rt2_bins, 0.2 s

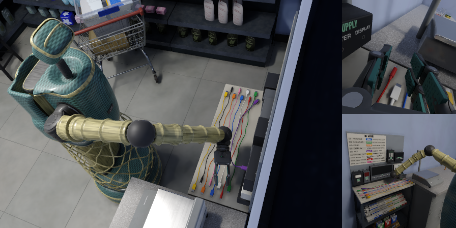R 878 -187 75, 22 -92 -32, -97 -24 1, 36. Base. Camera 1036 -681 1503, -31 46 -83, 92 35 -15

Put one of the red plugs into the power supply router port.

0 132 116 120 128 128 105 218 128 128 128
